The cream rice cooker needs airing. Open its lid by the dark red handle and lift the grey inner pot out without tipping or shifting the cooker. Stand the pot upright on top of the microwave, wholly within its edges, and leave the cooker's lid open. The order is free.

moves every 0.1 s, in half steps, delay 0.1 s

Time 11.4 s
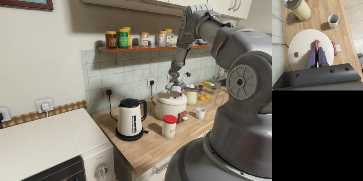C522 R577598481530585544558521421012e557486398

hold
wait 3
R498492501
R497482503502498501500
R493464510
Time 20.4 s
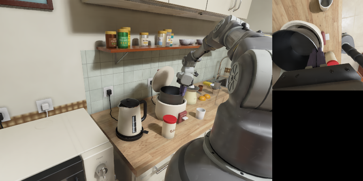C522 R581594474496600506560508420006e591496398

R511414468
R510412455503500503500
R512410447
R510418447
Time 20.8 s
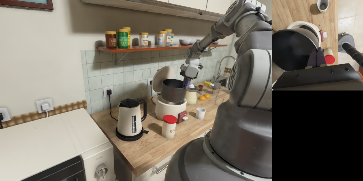C522 R583580469494599509559511420006e595482391

R508436456
R504456470
R502476485
hold
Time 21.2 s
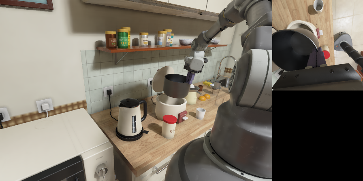C522 R585570462493599509559511420006e597471383

hold
hold
R492494494
R482488487501498502500
R463478473500492500500
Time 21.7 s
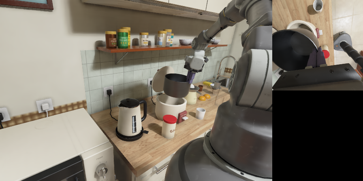C522 R585569462493599509559511420006e597470383

R443468462499488498500
R422456447497484497500
R405450438497482497500
R395448430495480497500
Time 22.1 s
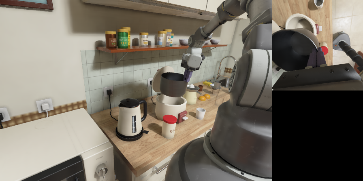C522 R576565456494599508564510424006e593464379

R390450428496478499500
R389458426496478499500
R387466426498478499500
R385474425498478499500
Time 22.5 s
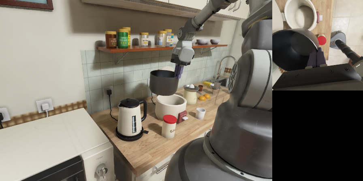C522 R558557444495600505573507432006e585454373

R382480424498476501500
R382488422499476502500
R382494422501476502500
R382498424501476502500
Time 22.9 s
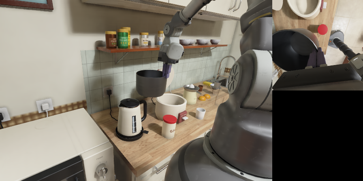C522 R538553431496600503582505443006e577448368

R380498424501476502500
R382498424499476502500
R382498424499476502500
R382496424501476502500
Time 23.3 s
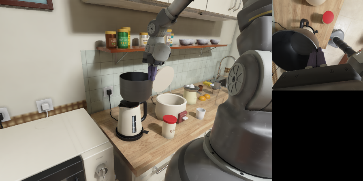C522 R518553418495600503589505455006e568445366

R382498424501476502500
R382498424501476502500
R382498424501478502500
R382498424499478502500
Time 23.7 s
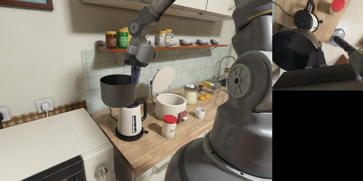C522 R501553406495600502594505466006e558445366

R382500424499476502500
R382504424499476502500
R383506425501476502500
R384512423501478502500
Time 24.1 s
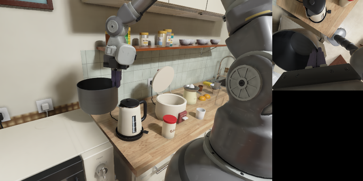C522 R478553392495600501598505481006e547448367

R384516423501476502500
R384520423501476504500
R387524424499476504500
R387526426499478504500
